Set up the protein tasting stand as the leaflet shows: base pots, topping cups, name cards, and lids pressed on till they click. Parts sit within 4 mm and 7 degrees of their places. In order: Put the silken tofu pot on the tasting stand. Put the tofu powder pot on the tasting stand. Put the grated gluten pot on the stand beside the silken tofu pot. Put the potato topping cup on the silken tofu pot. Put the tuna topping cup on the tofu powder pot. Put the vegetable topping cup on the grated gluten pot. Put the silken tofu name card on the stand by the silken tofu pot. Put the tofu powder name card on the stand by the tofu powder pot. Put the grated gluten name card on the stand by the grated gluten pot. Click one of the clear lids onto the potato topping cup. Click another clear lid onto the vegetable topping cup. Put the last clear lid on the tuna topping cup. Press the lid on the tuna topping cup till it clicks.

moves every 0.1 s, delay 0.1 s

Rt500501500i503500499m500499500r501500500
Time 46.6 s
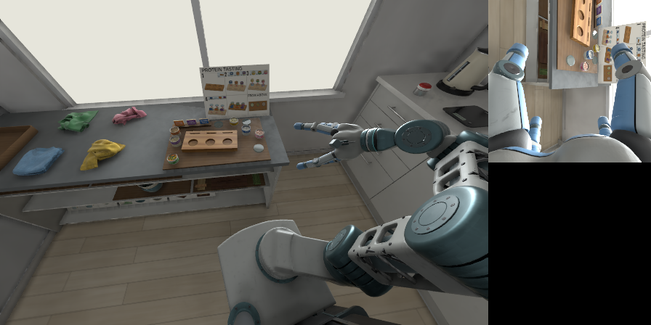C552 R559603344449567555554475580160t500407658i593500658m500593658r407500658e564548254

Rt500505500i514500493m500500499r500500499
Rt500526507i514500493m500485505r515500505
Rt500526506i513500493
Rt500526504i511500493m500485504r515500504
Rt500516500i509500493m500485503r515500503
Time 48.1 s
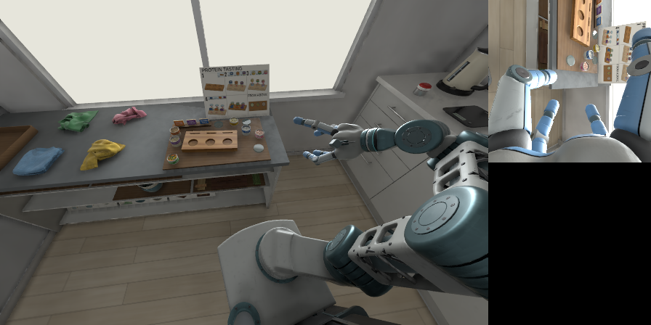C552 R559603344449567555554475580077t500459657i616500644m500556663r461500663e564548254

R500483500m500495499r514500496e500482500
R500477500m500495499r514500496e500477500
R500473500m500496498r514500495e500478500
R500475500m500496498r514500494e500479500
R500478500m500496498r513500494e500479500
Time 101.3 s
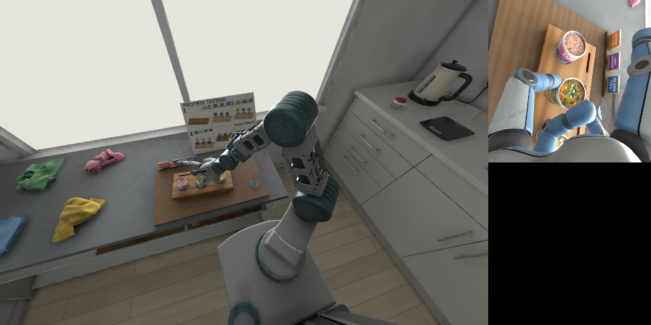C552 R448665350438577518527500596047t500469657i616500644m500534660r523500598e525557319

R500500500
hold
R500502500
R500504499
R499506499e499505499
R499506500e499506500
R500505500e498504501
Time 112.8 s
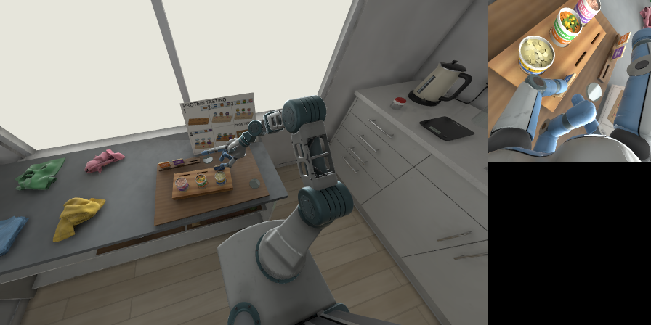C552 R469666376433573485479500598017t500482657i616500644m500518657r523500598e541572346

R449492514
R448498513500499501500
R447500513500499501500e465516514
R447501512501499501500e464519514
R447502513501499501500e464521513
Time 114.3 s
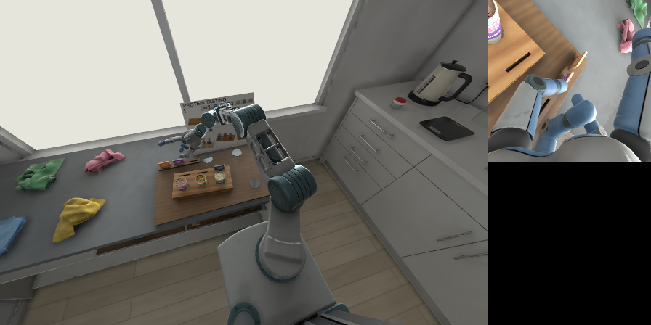C552 R416665389432570481473500596017t500482657i616500644m500518657r523500598e504590360

hold
hold
hold
R500500499
hold
hold
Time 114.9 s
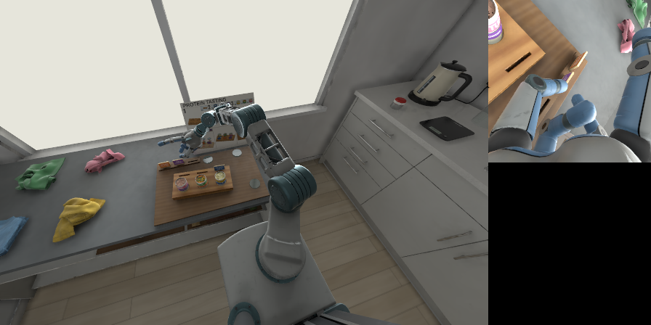C552 R415665389432570480473501596017t500482657i616500644m500518657r523500599e504590360

hold
R498507500
R495514499
R492520498
R491521497
R492519497501500500500
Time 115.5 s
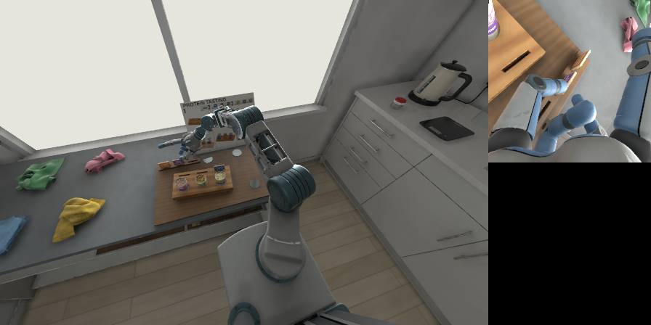C552 R414670389432570480473501596017t500482657i616500644m500518657r523500598e502593361

R495514499
R498507499
R499502500
hold
hold
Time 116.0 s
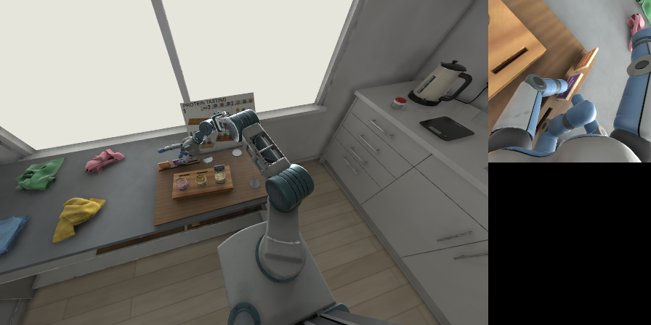C552 R411677388432571481473500596017t500482657i616500644m500518657r523500599e499596361

Rt500509500m500494500
hold
Rt500507500m500494500
Rm500493499
hold
Rt500501499m500491497
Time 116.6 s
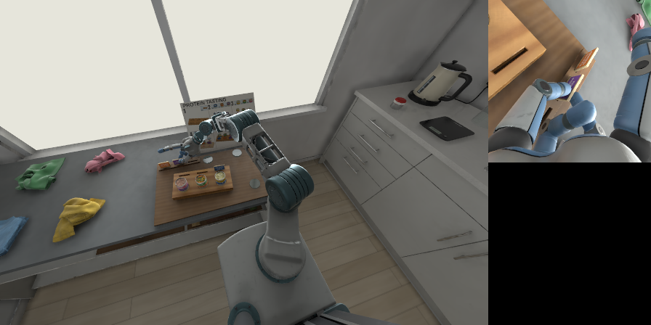C552 R411677388432571481473500596003t500490658i616500644m500511658r523500598e499596361

Rt500502499m500490496
Rt500504498m500489495
Rt500506498m500488494
Rt500508497m500490494
Rt500509496m500491495
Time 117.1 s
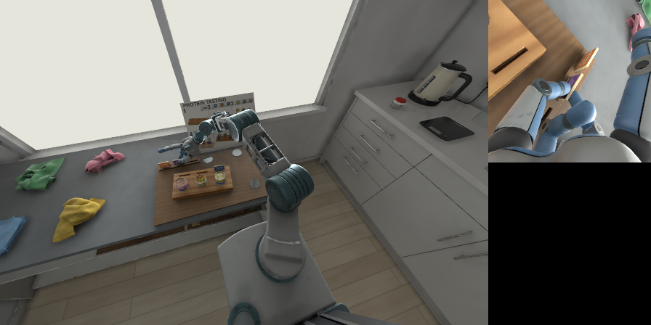C552 R411677388432571481473500596000t500489658i616500644m500508657r523500599e499596361

hold
R500498500
R500490500
R501480498
R505473490500501499500
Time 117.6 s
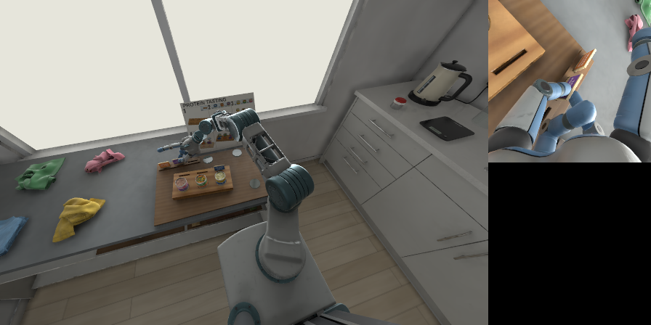C552 R411674388432571481473500596000t500490658i616500644m500509658r523500599e499595361

R510472480500502498500e515472481
R516479471500503498500e520467474
R520488464500504498500e519468472
R520498462500504498500e517472472
R518504466500503498500e514480476
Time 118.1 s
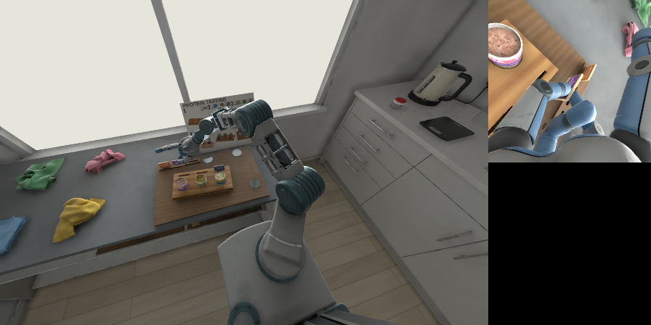C552 R419664372433573486479500598000t500490658i616500644m500509658r523500599e508577348

R513510477500502499500e508492486
R507513487
R503509494
hold
R500500500
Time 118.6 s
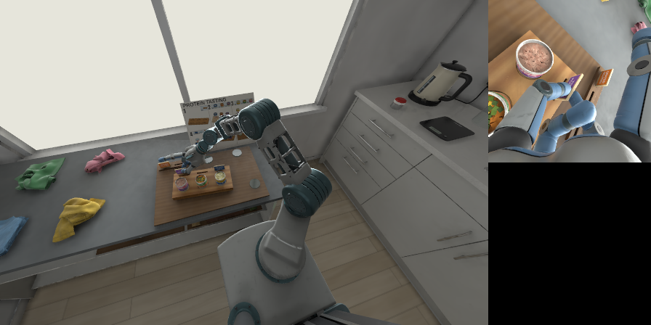C552 R423668365433573487481500598000t500490658i616500644m500509658r523500599e511575344

hold
hold
R501502500
R502505500501499500500
R501506500
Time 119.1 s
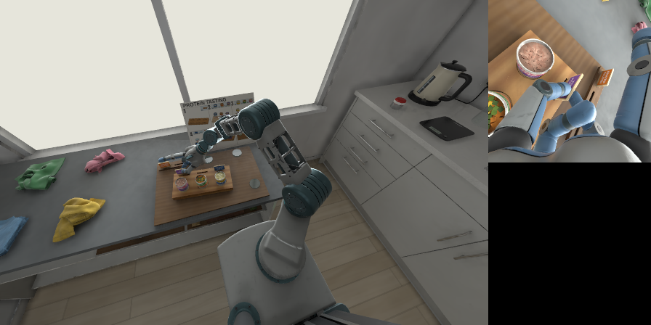C552 R423669365433573487481500598000t500490658i616500644m500509658r523500598e510576344

R500506500
R500505500
R500505500
R500506500
R500506500
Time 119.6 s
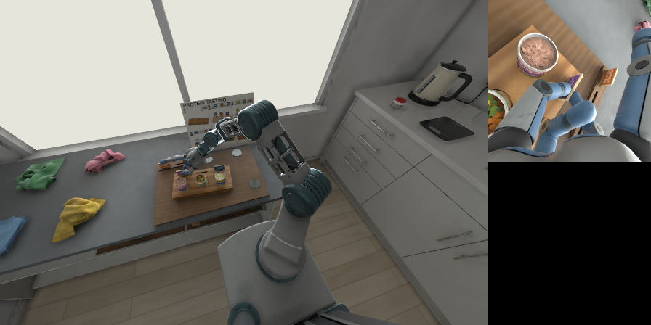C552 R424672365433573487480499598000t500490658i616500644m500509658r523500598e510577345

R500506500
hold
hold
hold
hold
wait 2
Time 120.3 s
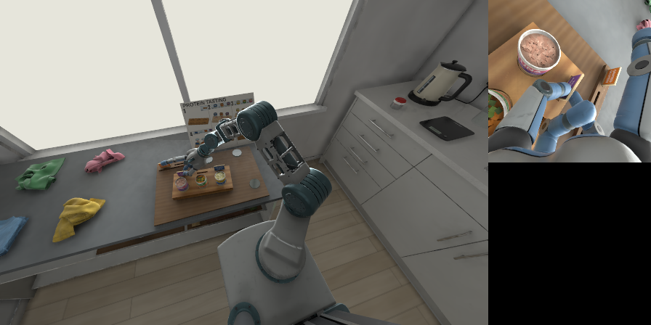C552 R424674365433573487480499598000t500490658i616500644m500509658r523500598e509578345

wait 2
Rt500492499m500506500
hold
Rt500492499
Rt500493500m500506500
Rt500498501m500505500
Rt500500501m500503500
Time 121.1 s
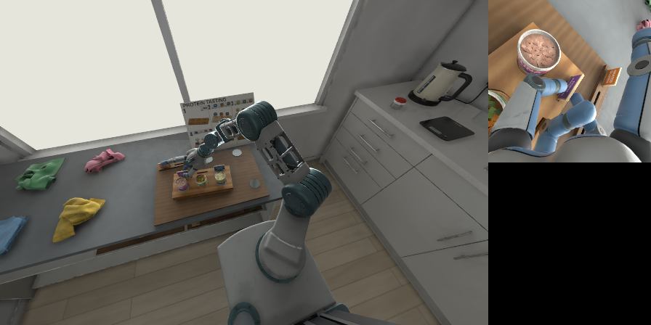C552 R424674365433573487480499598016t500480657i616500644m500516657r523500598e509578345

Rt500502500
hold
Rt500501500
hold
hold
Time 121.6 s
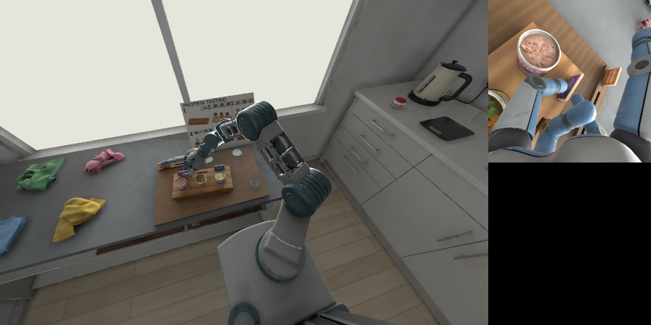C552 R424674365433574487480499598017t500482658i616500644m500518657r523500598e509578345

hold
hold
R501499500
hold
hold
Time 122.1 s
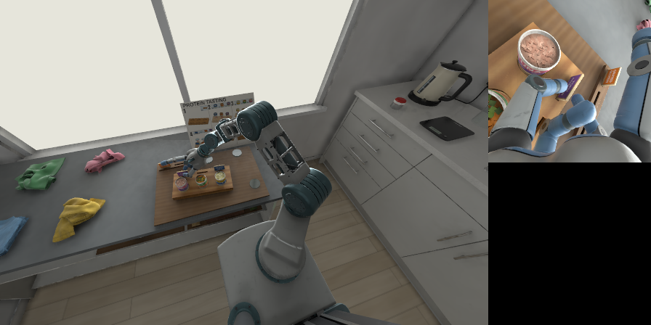C552 R424673365433573487480499598017t500482658i616500644m500518657r523500598e509578345

hold
hold
hold
R504488502
R505476504500499499500
